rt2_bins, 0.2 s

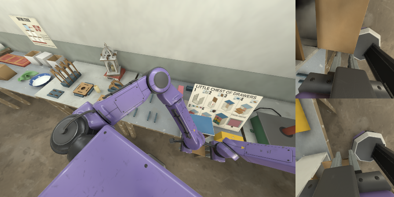R 387 -230 71, 4 0 -100, -95 -32 -4, 24. L 333 -75 71, 3 2 -100, -94 -33 -4, 24. Base. Camera 110 39 773, 48 32 -81, 55 -83 0

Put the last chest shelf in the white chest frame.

0 129 128 127 128 128 128 191 128 129 126 128 128 128 191 128 128 128
